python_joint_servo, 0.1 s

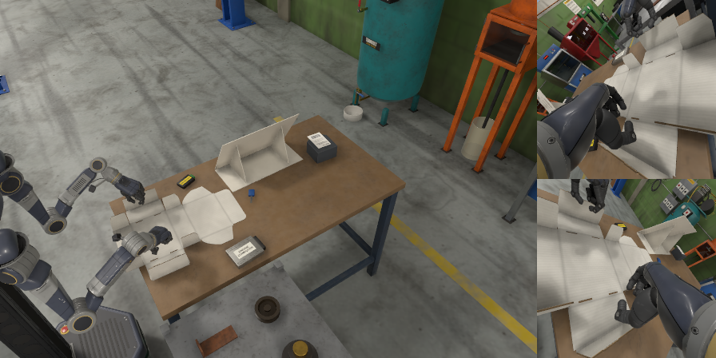R joints 35 22 -41 102 39 -81 -30, 488 -113 906, 7 8 -99, 70 71 11, 12, tips 20 25 109, 18 62 105, 6 43 74, -10 40 66, -22 39 60. L joints 21 15 -8 101 43 -89 -59, 479 170 896, 17 -10 -98, -57 80 -18, 13, tips 17 -27 108, 18 -66 108, 6 -43 75, -10 -40 66, -21 -39 60. Torso joints 604. Base. Camera 419 -1184 2186, 34 64 -69, 86 -50 -4
right.servo_j([0.606, 0.387, -0.708, 1.781, 0.684, -1.414, -0.521])
right.gripper.move(0.012)
right.move_thumb(0.020, 0.025, 0.109)
right.move_index(0.018, 0.062, 0.105)
right.move_middle(0.006, 0.043, 0.074)
right.move_ring(-0.010, 0.040, 0.066)
right.move_little(-0.022, 0.039, 0.060)
left.servo_j([0.369, 0.267, -0.134, 1.760, 0.755, -1.558, -1.035])
left.gripper.move(0.013)
left.move_thumb(0.017, -0.027, 0.108)
left.move_index(0.018, -0.066, 0.108)
left.move_middle(0.006, -0.043, 0.075)
left.move_ring(-0.010, -0.040, 0.066)
left.move_little(-0.021, -0.039, 0.060)
torso.move(0.604)
base.move(0.000, 0.000, 0.000)

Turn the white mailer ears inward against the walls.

right.servo_j([0.465, 0.501, -0.778, 1.785, 0.611, -1.469, -0.279])
right.gripper.move(0.013)
right.move_thumb(0.018, 0.028, 0.106)
right.move_index(0.017, 0.065, 0.108)
right.move_middle(0.006, 0.044, 0.075)
right.move_little(-0.022, 0.039, 0.059)
left.servo_j([0.390, 0.292, -0.145, 1.844, 0.784, -1.703, -1.093])
left.gripper.move(0.011)
left.move_thumb(0.018, -0.028, 0.107)
left.move_index(0.018, -0.065, 0.108)
left.move_ring(-0.010, -0.040, 0.067)
